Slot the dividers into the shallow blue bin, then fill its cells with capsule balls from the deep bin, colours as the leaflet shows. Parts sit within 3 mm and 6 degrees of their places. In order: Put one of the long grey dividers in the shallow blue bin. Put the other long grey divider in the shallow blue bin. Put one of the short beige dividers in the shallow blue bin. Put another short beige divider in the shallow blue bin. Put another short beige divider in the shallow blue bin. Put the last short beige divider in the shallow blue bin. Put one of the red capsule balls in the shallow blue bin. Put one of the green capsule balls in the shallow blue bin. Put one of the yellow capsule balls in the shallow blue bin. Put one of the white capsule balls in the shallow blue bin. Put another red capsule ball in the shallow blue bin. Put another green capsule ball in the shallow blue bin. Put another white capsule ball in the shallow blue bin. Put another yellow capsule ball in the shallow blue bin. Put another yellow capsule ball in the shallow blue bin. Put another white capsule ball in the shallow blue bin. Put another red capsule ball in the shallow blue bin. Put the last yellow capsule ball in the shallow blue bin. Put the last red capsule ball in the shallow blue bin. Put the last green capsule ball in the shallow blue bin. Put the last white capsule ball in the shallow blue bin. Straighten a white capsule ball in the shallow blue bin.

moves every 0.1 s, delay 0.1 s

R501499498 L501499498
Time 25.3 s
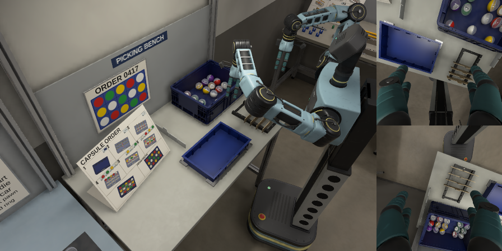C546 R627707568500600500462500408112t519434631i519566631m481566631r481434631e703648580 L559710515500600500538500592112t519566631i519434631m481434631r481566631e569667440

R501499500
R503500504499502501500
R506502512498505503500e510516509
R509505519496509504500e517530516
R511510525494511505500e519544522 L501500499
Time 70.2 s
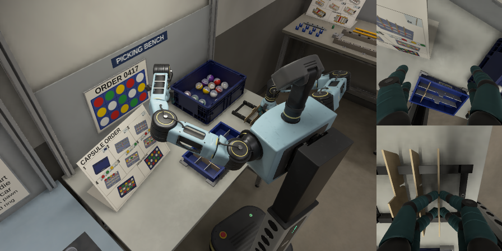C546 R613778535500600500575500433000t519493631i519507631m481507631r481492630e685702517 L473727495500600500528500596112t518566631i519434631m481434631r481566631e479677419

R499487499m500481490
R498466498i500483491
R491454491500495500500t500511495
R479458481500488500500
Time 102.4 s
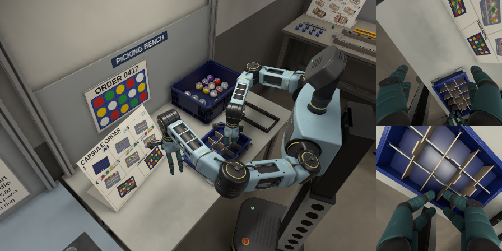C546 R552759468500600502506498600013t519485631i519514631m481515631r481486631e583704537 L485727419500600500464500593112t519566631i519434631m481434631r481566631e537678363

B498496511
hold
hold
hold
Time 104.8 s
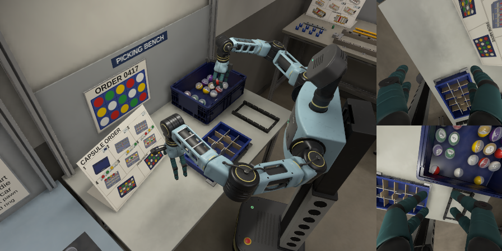C546 R543719544500600499547501588043t519471631i519529631m481529631r481471631e613688564 L488727415500600500460500592112t519566631i519434631m481434631r481566631e542678361

R494466564501512500500e492474494
R493466564501512500500e488475491
R493465565501511500500e480475486
R494467561501511501500
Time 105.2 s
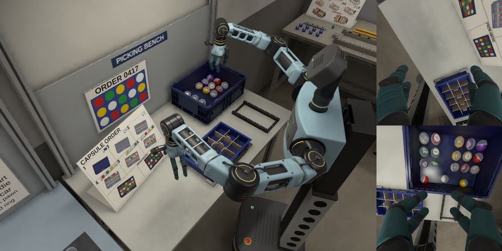C546 R541708564500600499558501581043t519471631i519529631m481529631r481471631e612681563 L488727415500600500460500592112t518566631i519434631m481434631r481566631e542678361

R496476544502508501500
R499486524
hold
hold
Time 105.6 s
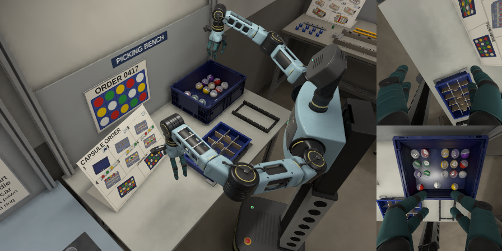C546 R539700581500600498566501575043t519471631i519529631m481529631r481471631e606675559 L488727415500600500460500592112t518566631i519434631m481434631r481566631e542678361

hold
hold
R492519500501500504500
R484538500502500508500
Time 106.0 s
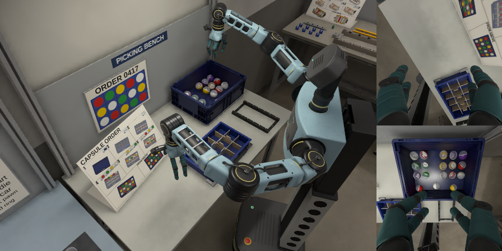C546 R539699581500600500566500575043t519471631i519529631m481529631r481471631e606675558 L488727415500600500460500592112t518566631i519434631m481434631r481566631e542678361

R477554501502500512500
R475559502503500514500
R474560502503500515500
R474560502503500515500
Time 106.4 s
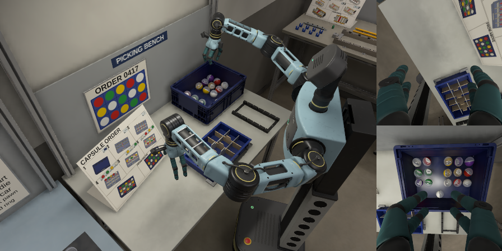C546 R532714582490599502566505575043t519471631i519529631m481530631r481471631e609682561 L488727415500600500460500592112t518566631i519434631m481434631r481566631e542678361

R473560502503500515500
R473561502503500515500
R473561502503500515500
R473561501503500515500
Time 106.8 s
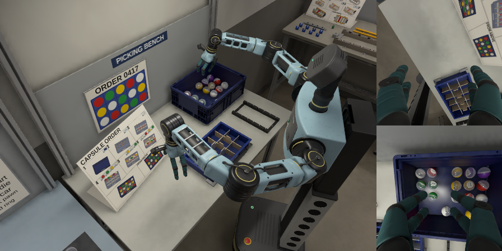C546 R523733583475597506564512575043t519471631i519529631m481530631r481471631e611690563 L488727415500600500460500592112t519566631i519434631m481434631r481566631e542678361

R474561502503500516500
R473561502503500516500
R473561502503500516500
R475558502503500515500
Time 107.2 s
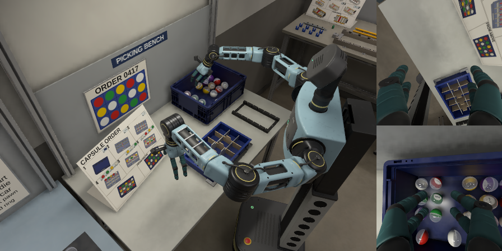C546 R513753584460591508562520576043t519471631i519529631m481530631r481471631e611698563 L488727415500600500460500592112t518566631i519434631m481434631r481566631e542678361

R483542501
R491524500
R497508499501500503500
hold
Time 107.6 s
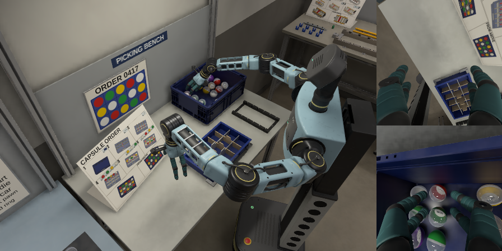C546 R506768585449586510559526576043t519471631i519529631m481530631r481471631e607705560 L488727415500600500460500592112t519566631i519434631m481434631r481566631e542678361

hold
hold
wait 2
R501499498
hold
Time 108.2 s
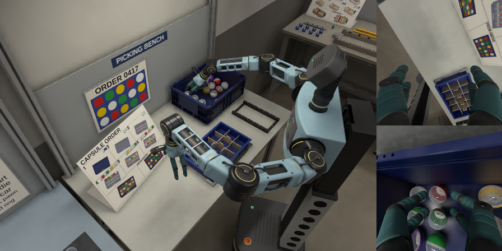C546 R506769585448585511559526577043t519471631i519529631m481530631r481471631e607705560 L488727415500600500460500592112t519566631i519434631m481434631r481566631e542678361

hold
hold
R494510500
R488520500
R485525500500500501500
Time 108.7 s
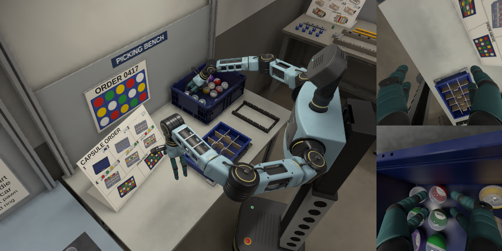C546 R505770585448585511559526577043t519471631i519529631m481530631r481471631e607706560 L488727415500600500460500592112t518566631i519434631m481434631r481566631e542678361

R486523500
R491515500
hold
hold
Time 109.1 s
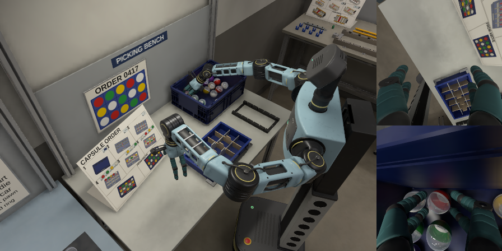C546 R500777585448585510558527577043t519471631i519529631m481530631r481471631e600710555 L488727415500600500460500592112t518566631i519434631m481434631r481566631e542678361

hold
hold
hold
Rt500511500i500489500m500489500r500511500
Rt500503500i500495499m500495499r500505499
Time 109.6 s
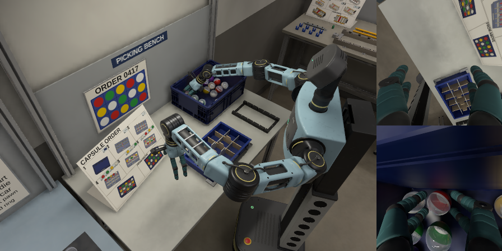C546 R500777585448585511559527577042t519471631i519529631m481529631r481471631e599710554 L488727415500600500460500592112t518566631i519434631m481434631r481566631e542678361

Rt500506498i500489497m500489497r500511497
Rt500508498i500486496m500486496r500514496
R505486497t500509497m500487496
R511465495i500488497e518481516
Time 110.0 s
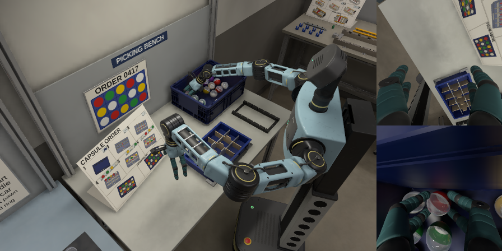C546 R500777585448585511559527577030t519477630i519523631m481523630r481477631e599710554 L488727415500600500460500592112t519566631i519434631m481434631r481566631e542678361

R517448486500500498500t500507498m500489497e525471522
R521443471499500495500
R522445457498500492500
R522448449498500490500
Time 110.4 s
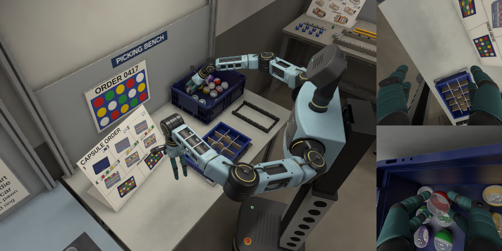C546 R505763580450586511559525576029t519477630i519523631m481523630r481477631e606703560 L488727415500600500460500592112t518566631i519434631m481434631r481566631e542678361

R521450446498500490500
R522451445498500489500
R523456443497500489500
R525462439497500488500
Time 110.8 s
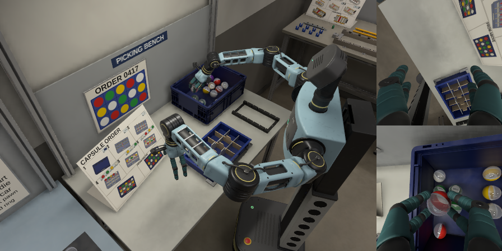C546 R512747563459591509562520576029t519477630i519523631m481523630r481477631e611696563 L488727415500600500460500592112t519566631i519434631m481434631r481566631e542678361

R526473435497500487500
R527483432497500487500
R528491430497500486500
R528496430497500486500
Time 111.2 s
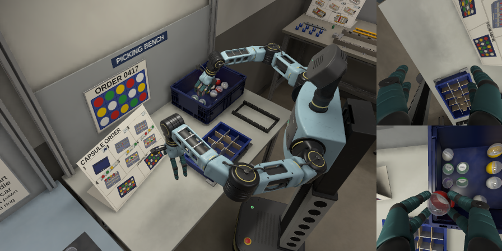C546 R520739542471595507564515575029t519477630i519523631m481523630r481477631e610692563 L488727415500600500460500592112t519566631i519434631m481434631r481566631e542678361

R529498429497499486500e477493488
R529500429497499486500
R529508432497500487500
R527520436497500487500
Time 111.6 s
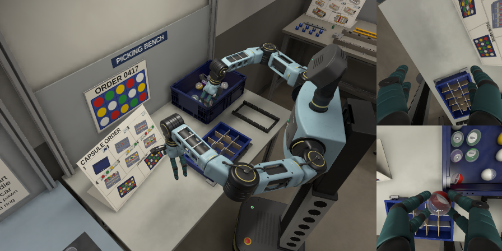C546 R529738520485599504566507575029t519477630i519523631m481523630r481477631e603690559 L488727415500600500460500592112t518566631i519434631m481434631r481566631e542677361

R523536445497500489500
R518551457498500491500
R514562468498500494500
R512568475498500496500
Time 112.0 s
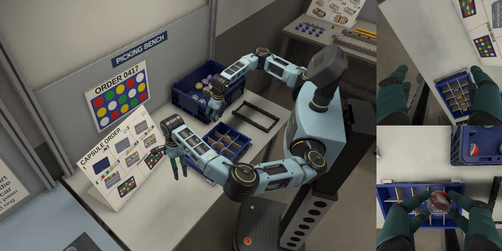C546 R536750503497600502566501575029t519477630i519523631m481523630r481477631e595693554 L488727415500600500460500592112t518566631i519434631m481434631r481566631e542677361

R510558481499500497500
R507538488
hold
hold
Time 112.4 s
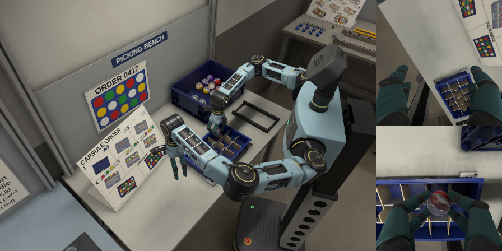C546 R538768497500600501567499575029t519477630i519523631m481523630r481477631e592701551 L488727415500600500460500592112t518566631i519434631m481434631r481566631e542677361

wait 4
R501499501
hold
R501500501
R501500501
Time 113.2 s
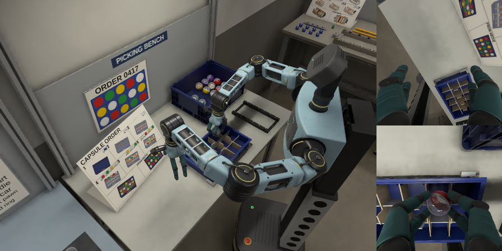C546 R539768497500600501567499575029t519477630i519523631m481523630r481477631e592702551 L488727415500600500460500592112t518566631i519434631m481434631r481566631e542677361

hold
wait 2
R501509500
R500518500499499500500
R500522500
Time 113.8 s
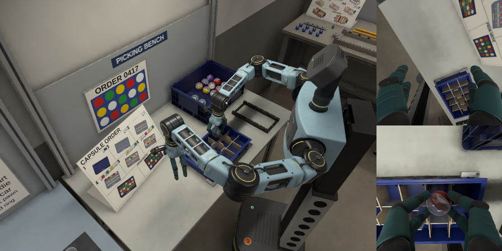C546 R539770497500600501567499575029t519477630i519523631m481523630r481477631e592702551 L488727415500600500460500592112t519566631i519434631m481434631r481566631e542677361

R500518500
R501511500
hold
hold
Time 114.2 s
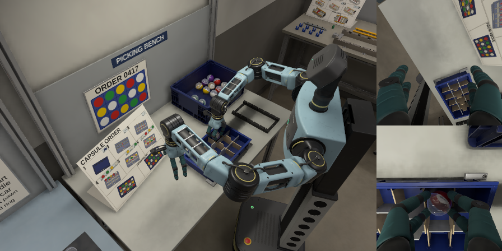C546 R538775497501600500566500575029t519477630i519523631m481523630r481477631e592705550 L488727415500600500460500592112t518566631i519434631m481434631r481566631e542677361

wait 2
Rt500503499i500494498m500495499r500507498
Rt500501500i500500499m500501500r500499500
Rt500498500i500502500m500502500r500498500
Rt500496500i500504500m500504500r500496500
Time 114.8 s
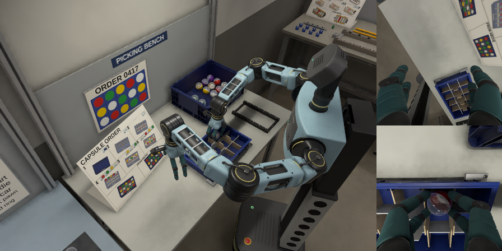C546 R538776497500600500566500575031t519477630i519524631m481524631r481476631e592705550 L488727415500600500460500592112t518566631i519434631m481434631r481566631e542677361

Rt500496500
hold
hold
hold
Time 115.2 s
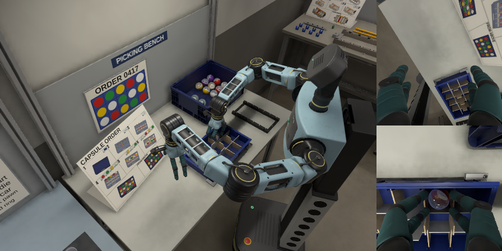C546 R538776497500600500566500575038t519473630i519527631m481527631r481473631e592705550 L488727415500600500460500592112t518566631i519434631m481434631r481566631e542677361

R501487500
R501464501e500482504
R498447511500500501500i500501500r500499500
R494441526501500503500t500499500i500502500m500501500
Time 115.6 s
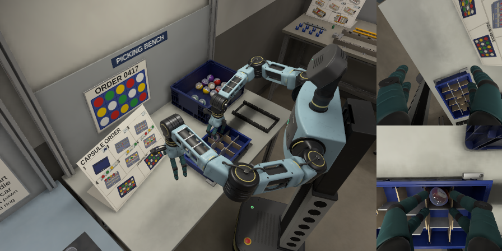C546 R538770497500600500566500575039t519473630i519527631m481528631r481472631e592703550 L488727415500600500460500592112t519566631i519434631m481434631r481566631e542677361

R489444542501500504500t500499501
R486448551501500505500t499499501r500499500
R485452557501500505500m500501500
R484456560502500506500t500499500
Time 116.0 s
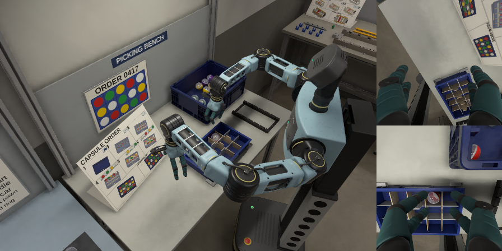C546 R534752510495600500566503575041t519471631i519529631m481528631r481472631e597695556 L488727415500600500460500592112t519566631i519434631m481434631r481566631e542677361

R483464563502500506500
R482474566502501507500
R481487569502501507500
R480500570502500508500
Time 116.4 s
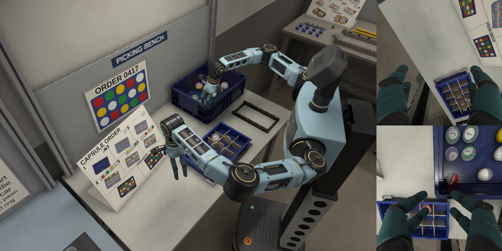C546 R528741531489599502566506575042t519471631i519529631m481529631r481471631e604691560 L488727415500600500460500592112t519566631i519434631m481434631r481566631e542677361

R481515569502500508500
R482528565502500507500
R484540561503500507500
R485547557503500506500
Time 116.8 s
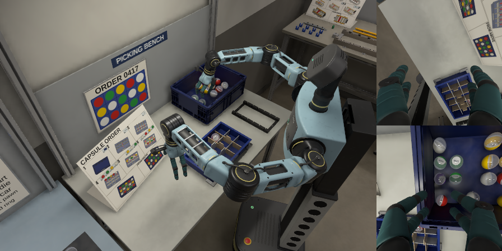C546 R521746552481598503565511575042t519471631i519529631m481529631r481471631e608693562 L488727415500600500460500592112t518566631i519434631m481434631r481566631e542677361

R486551554503500506500
R486552553502500506500
R489544543502500506500
R494529528
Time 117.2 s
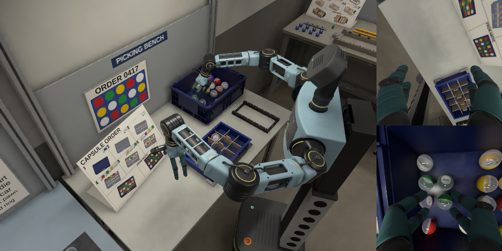C546 R516762570476597504564513575042t519471631i519529631m481529631r481471631e606698561 L488727415500600500460500592112t518566631i519434631m481434631r481566631e542677361

hold
hold
hold
hold
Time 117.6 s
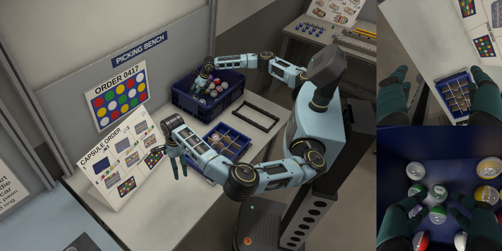C546 R515767576473596505564514576042t519471631i519529631m481529631r481471631e605702560 L488727415500600500460500592112t518566631i519434631m481434631r481566631e542677361

hold
hold
R500499498
hold
hold
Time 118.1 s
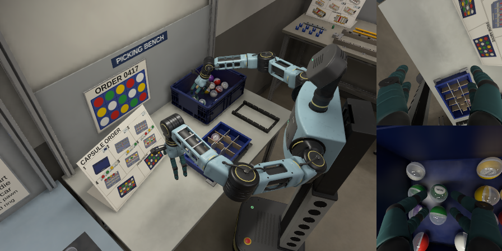C546 R515767575473596505564514576042t519471631i519529631m481529631r481471631e605702560 L488727415500600500460500592112t518566631i519434631m481434631r481566631e542677361

R501499498
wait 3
R497512500
R494523501
R493529501
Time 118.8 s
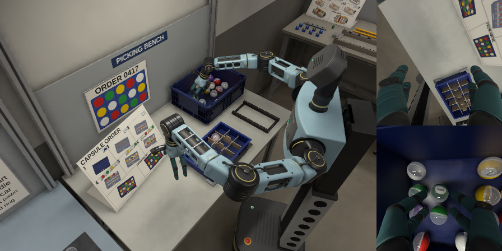C546 R514768575473596505564514576042t519471631i519529631m481529631r481471631e604702559 L488727415500600500460500592112t518566631i519434631m481434631r481566631e542677361

R494526501
R496517500
hold
hold
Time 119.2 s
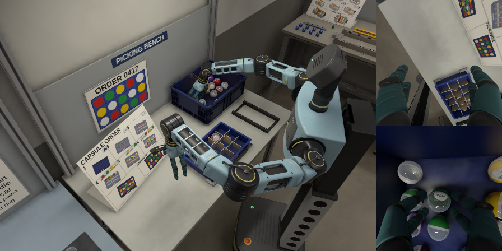C546 R512776576473596505564514576042t519471631i519529631m481529631r481471631e600706556 L488727415500600500460500592112t518566631i519434631m481434631r481566631e542677361

hold
hold
hold
Rt500511500i500489500m500490500r500510500
Rt500503500i500496500m500496500r500504500
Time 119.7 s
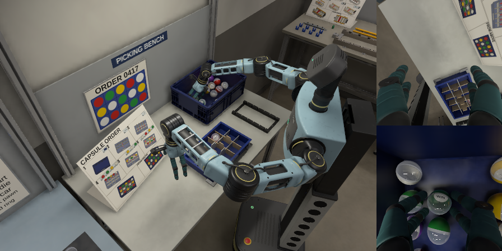C546 R512777576473596505564514576042t519471631i519529631m481529631r481471631e600706556 L488727415500600500460500592112t518566631i519434631m481434631r481566631e542677361

Rt500503500i500497500r500503500
Rt500501500i500498500m500499500r500502500
Rt500506499i500493499m500493499r500508499
Rt500508498i500490497m500490497r500510497
R503487498
R506466497m500491498
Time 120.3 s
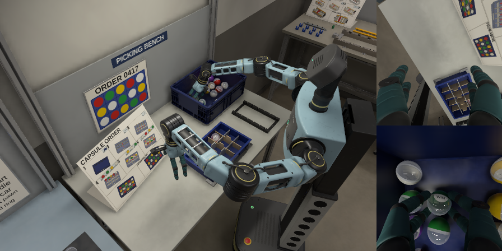C546 R512777576473596505564514576030t519477631i519524631m481524631r481477631e600706556 L488727415500600500460500592112t518566631i519434631m481434631r481566631e542677361

R507448488500500499500t499505499i500491498e511476511
R507442474500500498500m500491498r500509498e509473510
R505443460499500497500t500506498i500489497m500489497r500510497
R504446451499500496500t500507498i500488497m500488497r500512497
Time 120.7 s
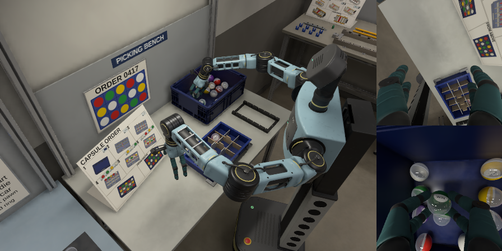C546 R513765573473596506564513576030t519477631i519523631m481524631r481477631e603700559 L488727415500600500460500592112t519566631i519434631m481434631r481566631e542678361

R503447448499501495500t500508498i500487497
R503448447499500495500i500487496m500487496
R503449446499500495500
R503452444498500495500
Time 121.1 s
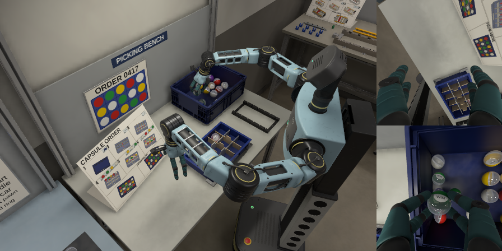C546 R514748557477597505565511575029t519478631i519523631m481523631r481477631e603693560 L488727415500600500460500592112t518566631i519434631m481434631r481566631e542678361

R503458440498500495500
R503467435498500495500
R504478431499500494500
R504488428499500494500
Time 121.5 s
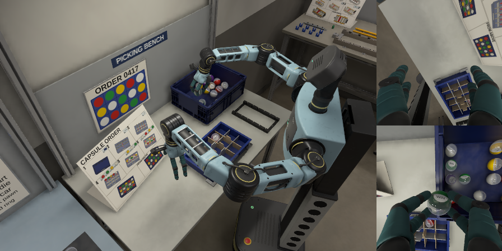C546 R515734539482598504566509575029t519478631i519523631m481523631r481477631e599688556 L488727415500600500460500592112t518566631i519434631m481434631r481566631e542678361

R504499427499500494500
R504509429498500494500
R504522433498500494500
R504533438498500495500
